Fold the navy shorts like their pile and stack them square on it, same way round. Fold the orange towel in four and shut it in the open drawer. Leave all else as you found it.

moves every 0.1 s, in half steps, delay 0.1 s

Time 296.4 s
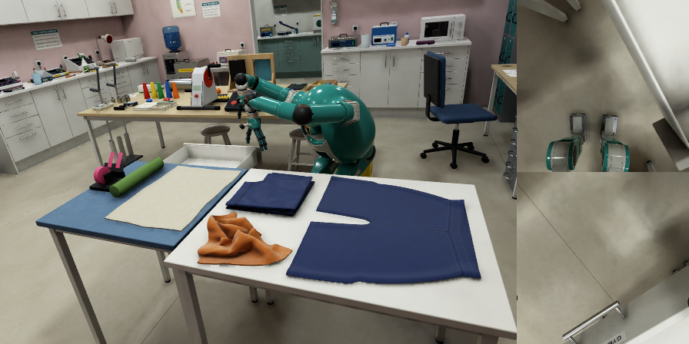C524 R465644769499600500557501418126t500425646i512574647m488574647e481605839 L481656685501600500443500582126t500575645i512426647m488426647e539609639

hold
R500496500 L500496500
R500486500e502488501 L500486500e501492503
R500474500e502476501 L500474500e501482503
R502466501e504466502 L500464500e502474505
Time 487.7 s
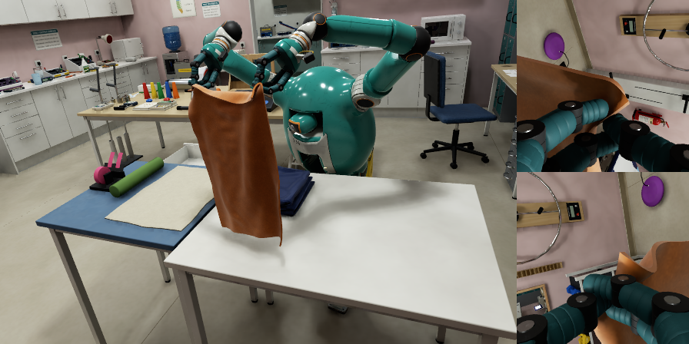C524 R450540511452550428527587542000t500500643i512495641m488509645e453530621 L498540471432550446461413469000t500509644i512496646m488508642e609529518

hold
hold
hold
hold
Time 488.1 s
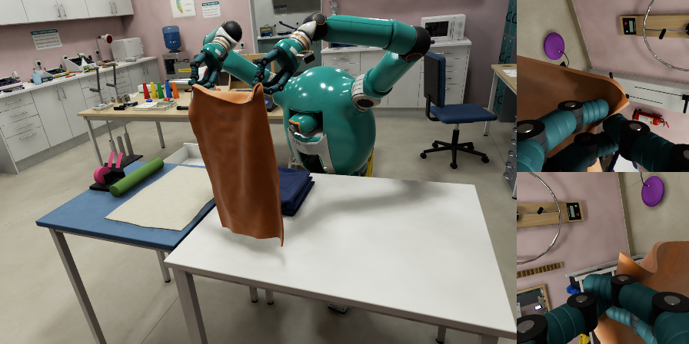C524 R450540511452550428527587542000t500500643i512495641m488509645e453530621 L498540471432550446461413469000t500509644i512496646m488508642e609529518

hold
hold
hold
hold
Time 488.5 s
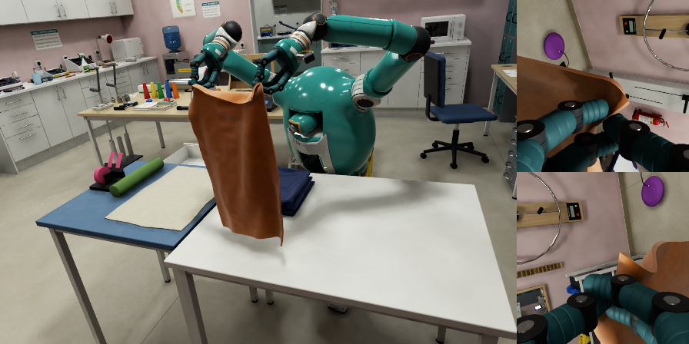C524 R450540511452550428527587542000t500500643i512495641m488509645e453530621 L498540471432550446461413469000t500509644i512496646m488508642e609529518

hold
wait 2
R500498500 L503502499
R500494500 L503504499
R500490500 L500508500
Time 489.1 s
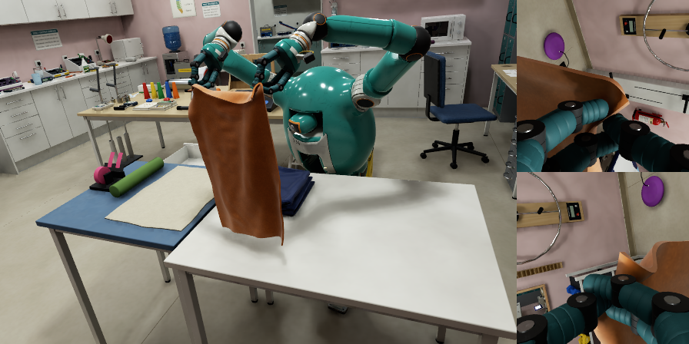C524 R450540511452550428527587542000t500500643i512495641m488509645e453530621 L498541471432550446461413469000t500509644i512496646m488508642e609530518

R499488502 L500510500
R499490502 L501512498
R500490500 L501510498
R500492500 L500508500
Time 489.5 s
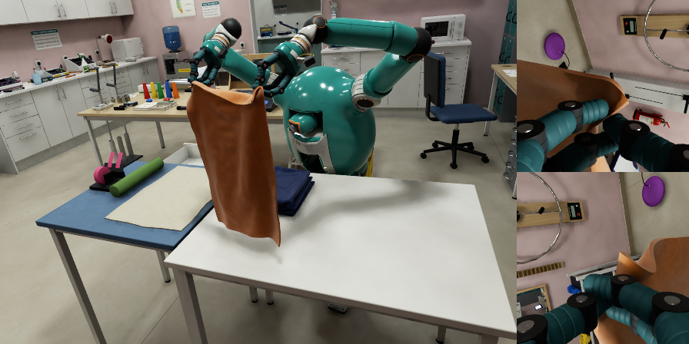C524 R450538511452550428527587542000t500500643i512495641m488509645e453529621 L498543471432550446461413469000t500509644i512496646m488508642e610530518

R500492500 L502506501
hold
L500500500
hold
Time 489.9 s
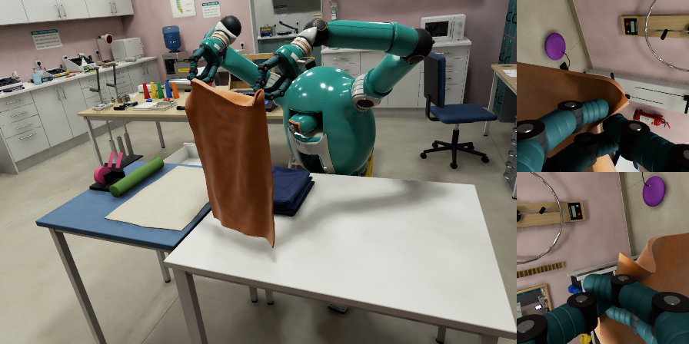C524 R450536511452550428527587542000t500500643i512495641m488509645e454529621 L499544471432550446461413469000t500509644i512496646m488508642e610531518

hold
hold
hold
R499500502 L501500498
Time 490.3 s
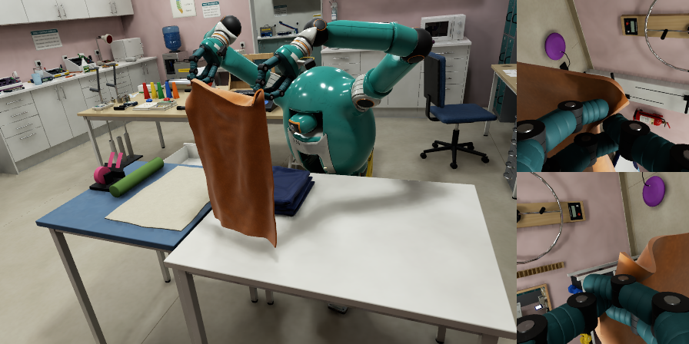C524 R450536511452550428527587542000t500500643i512495641m488509645e454529621 L498544471432550446461413469000t500509644i512496646m488508642e610531518

R497500503 L503500497
R496500505 L503500497
R497500503 L503500497
R497500503 L503500497
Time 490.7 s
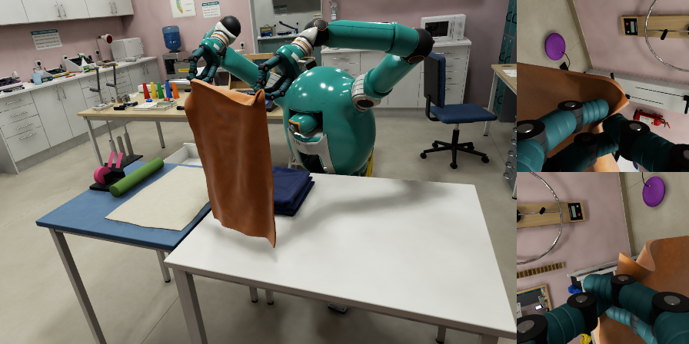C524 R449536511452550428527587542000t500500643i512495641m488509645e453529622 L499544471432550446461413469000t500509644i512496646m488508642e610531518

R496500505 L503500497
R496500505 L503500497
R500500500 L500500500
hold
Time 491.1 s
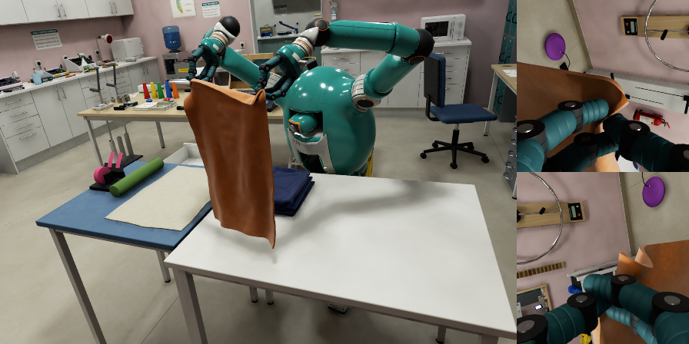C524 R448536512452550428527587542000t500500643i512495641m488509645e453529622 L499544470432550446461413469000t500509644i512496646m488508642e611531518

hold
hold
hold
hold
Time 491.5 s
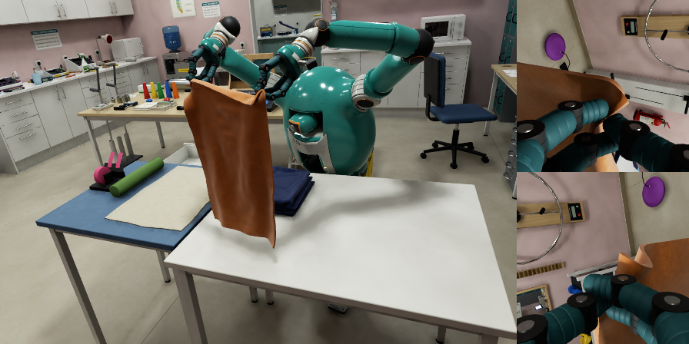C524 R449536512452550428527587542000t500500643i512495641m488509645e453529622 L499544470432550446461413469000t500509644i512496646m488508642e611531518

hold
hold
hold
hold
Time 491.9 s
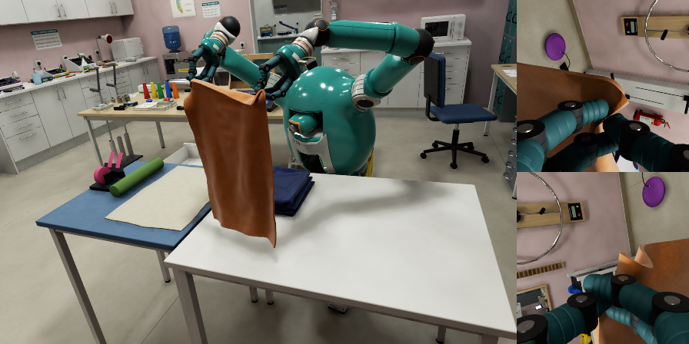C524 R449536512452550428527587542000t500500643i512495641m488509645e453529622 L499544470432550446461413469000t500509644i512496646m488508642e611531518

hold
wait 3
B500501501
R500498500 B498505505
B495510510
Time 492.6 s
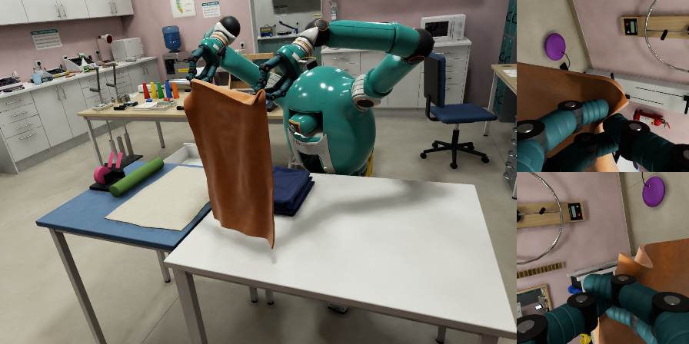C524 R449536511452550428527587542000t500500643i512495641m488509645e454529621 L500544470432550446461413469000t500509644i512496646m488508642e612531518

B492515515
B490521521
B488525525
B486529529
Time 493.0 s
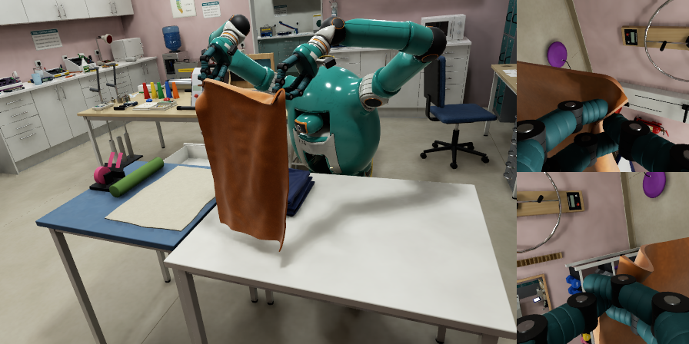C524 R464536504456550425525587543000t500500643i512495641m488509645e464529612 L517544465435550442463413467000t500509644i512496646m488508642e628531519

B485531532
B484533534
B483534534
B482535535
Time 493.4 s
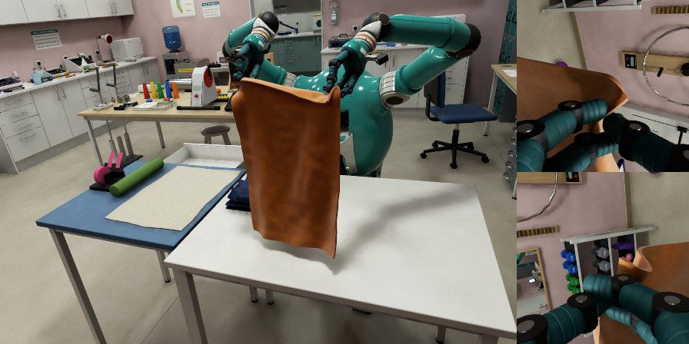C524 R493536491464550421521587546000t500500643i512495641m488509645e482529599 L549544458441550436466413463000t500509644i512496646m488508642e655531522

B483535535
B484533533
B485530531
B486527528
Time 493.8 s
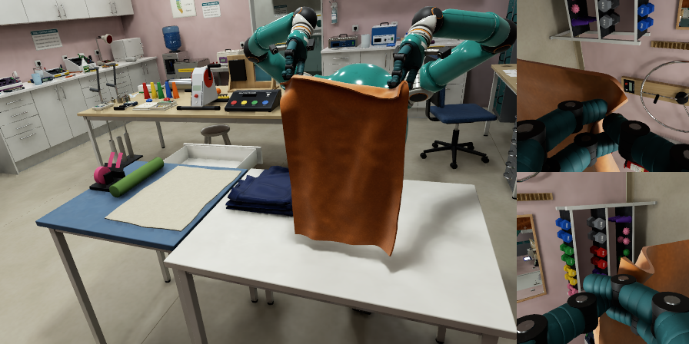C524 R525536481472550418516587547000t500500643i512495641m488509646e502529587 L584544454448550430471413460000t500508644i512496646m488508642e682531529

B489523524
B491518519
B494514514
B496509508
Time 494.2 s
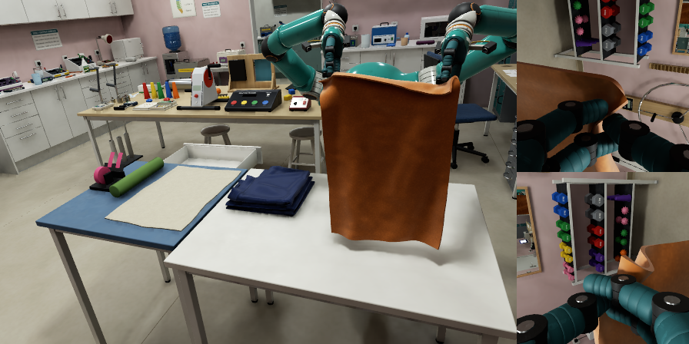C524 R545536476478550416512587548000t500500643i512495641m488509646e514529581 L607544453453550427473413458000t500508644i512496646m488508642e697531534

hold
hold
hold
hold
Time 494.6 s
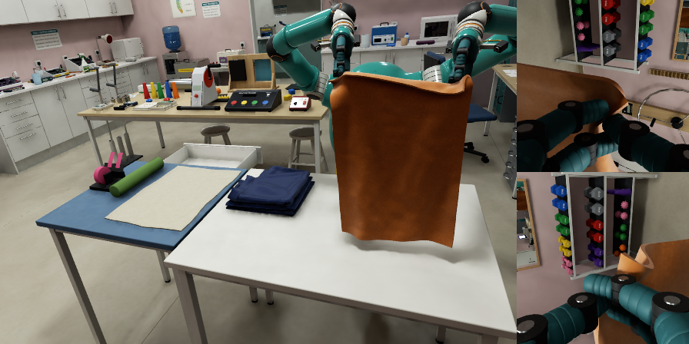C524 R548536476479550416512587548000t500500643i512495641m488509646e515529581 L609544453454550426474413458000t500508644i512496646m488508642e699531535

hold
hold
hold
hold
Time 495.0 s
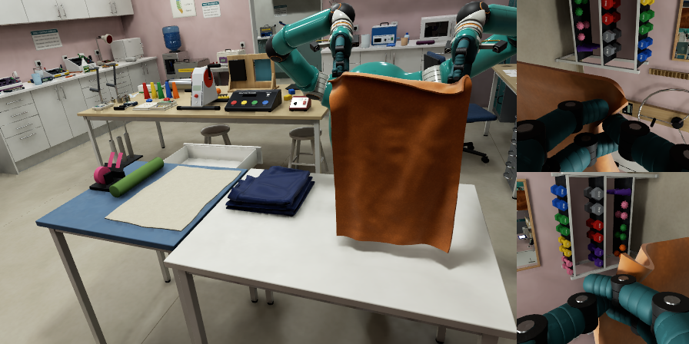C524 R548536475479550416512587548000t500500643i512495641m488509646e515529581 L609544453454550426474413458000t500508644i512496646m488508642e699531535

hold
hold
hold
hold
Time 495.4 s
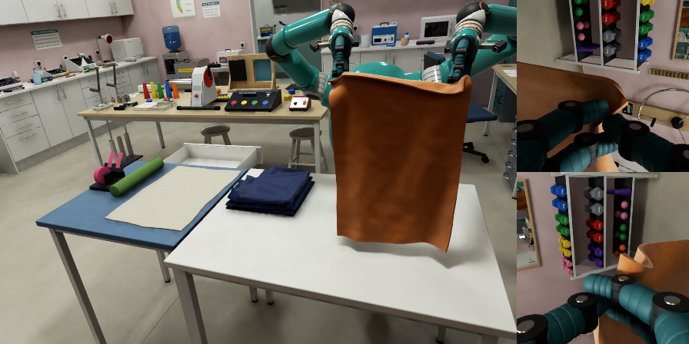C524 R548536475479550416512587548000t500500643i512495641m488509646e515529581 L609544453454550426474413458000t500508644i512496646m488508642e699531535

hold
L500500500
hold
hold
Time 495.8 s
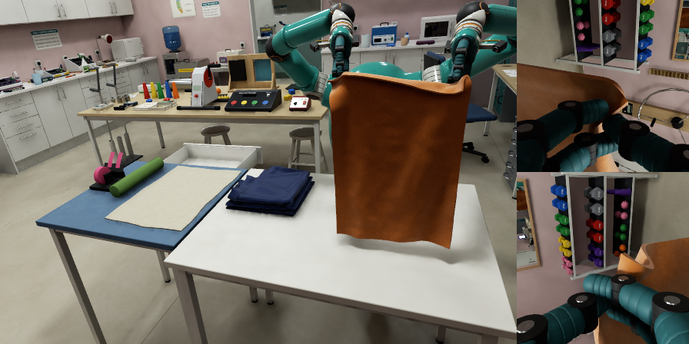C524 R548536475479550416512587548000t500500643i512495641m488509646e515529581 L609544453454550426474413458000t500508644i512496646m488508642e699531535

hold
hold
hold
hold
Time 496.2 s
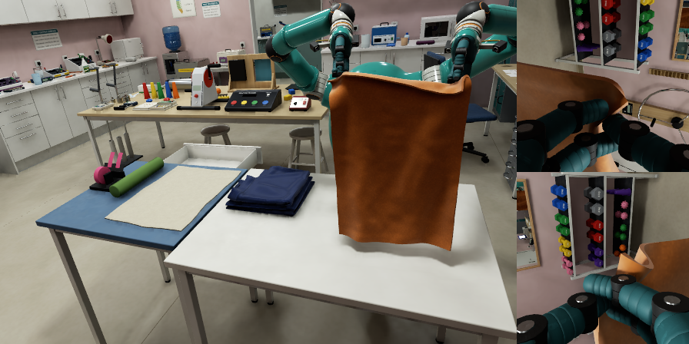C524 R548536475479550416512587548000t500500643i512495641m488509646e515529581 L609544453454550426474413458000t500508644i512496646m488508642e699531535

hold
hold
hold
hold
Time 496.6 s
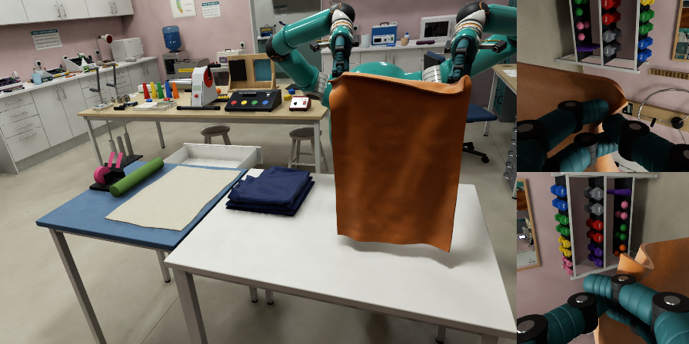C524 R548536475479550416512587548000t500500643i512495641m488509646e515529581 L609544453454550426474413458000t500508644i512496646m488508642e699531535

hold
hold
hold
hold
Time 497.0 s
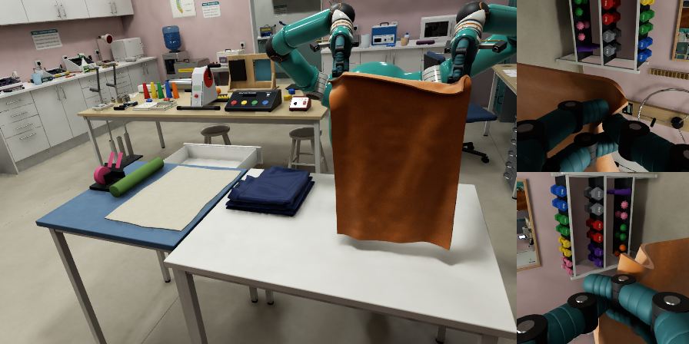C524 R548536475479550416512587548000t500500643i512495641m488509646e515529581 L609544453454550426474413458000t500508644i512496646m488508642e699531535

hold
hold
hold
hold
hold
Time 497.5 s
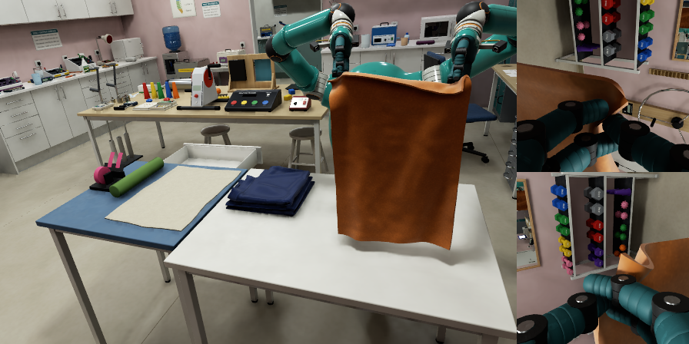C524 R548536475479550416512587548000t500500643i512495641m488509646e515529581 L609544453454550426474413458000t500508644i512496646m488508642e699531535

hold
hold
hold
hold
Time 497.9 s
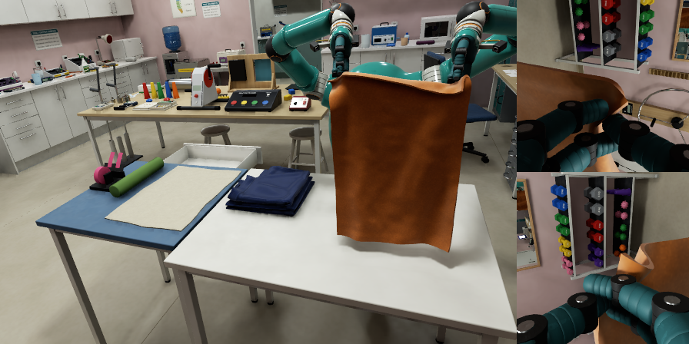C524 R548536475479550416512587548000t500500643i512495641m488509646e515529581 L609544453454550426474413458000t500508644i512496646m488508642e699531535

R502508505503500499500 L502508505503500499500
R505518513507502499500 L502518510506498496500
R508526521510502498500 L505526513509498493500
R510532526512502497500 L507532518509498493500
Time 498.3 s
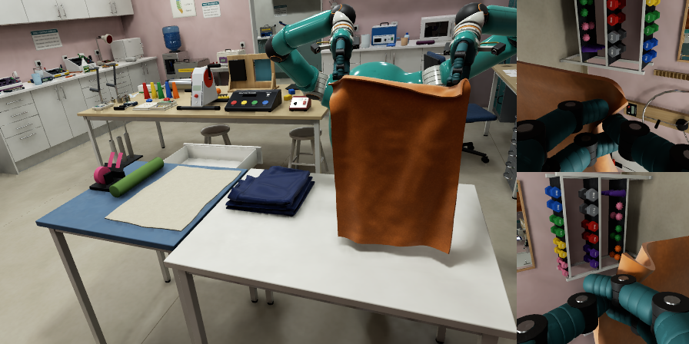C524 R549540478479554418513584552000t500500643i512495641m488509646e515529581 L610547455456554428472416454000t500508644i512496646m488508642e699531535

R511536531512502497500 L509536524511498494500
R514536534512502497500 L511536529513498495500
R516536538512502497500 L514536532512496497500
R516536538512502497500 L515536535512496497500
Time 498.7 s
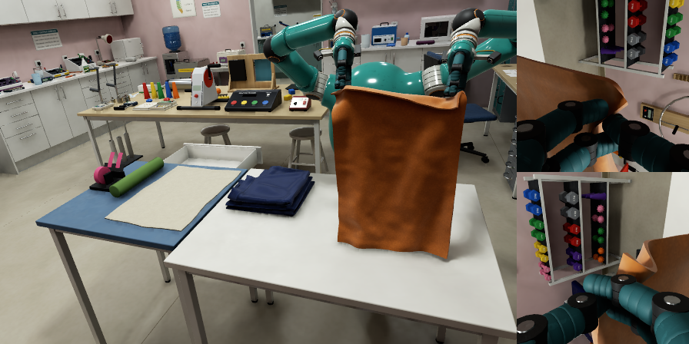C524 R552548486479561424516579559000t500500643i512495641m488509646e513529582 L612556461459561432470421446000t500508644i512496646m488508642e702532535

R516534539512502497500 L515534537512496497500
R516534539512502497500 L515532537512496497500
R516534539512502497500 L516534539512498497500
R515534541512502497500 L517534542512498497500
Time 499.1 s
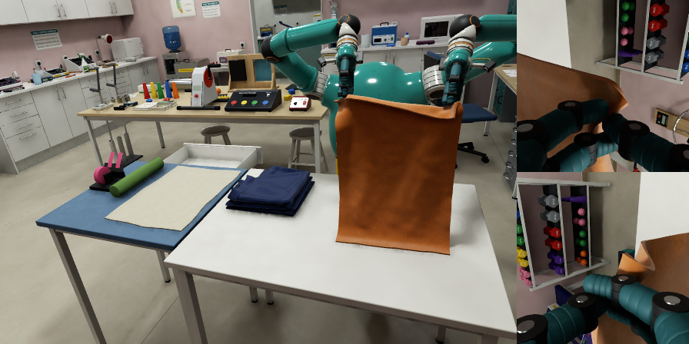C524 R555556494479568430519573565000t500500643i512495641m488509646e511530583 L615563470462568437470427439000t500508644i512496646m488508642e705534537

R517532542512502497500 L518532543512496497500
R517532542512502497500e499494506 L518530543512496497500
R515532541512502497500 L518532543512498497500
R517530542512502497500 L518534545513496495500
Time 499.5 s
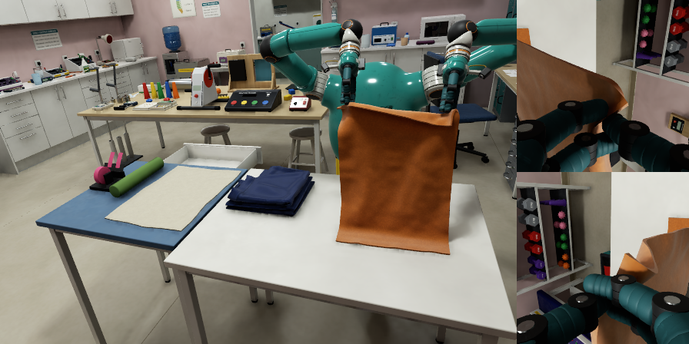C524 R559563504480575436522567571000t500500643i512495641m488509646e510529585 L619571480465574443470433432000t500508644i512496646m488508642e710536539

R517532542512502497500 L516534544513496495500
R515532541512502497500m500475487 L517532542512498497500
R517532540512502497500 L517534540512498497500
R517532540513502495500 L517534540512496497500
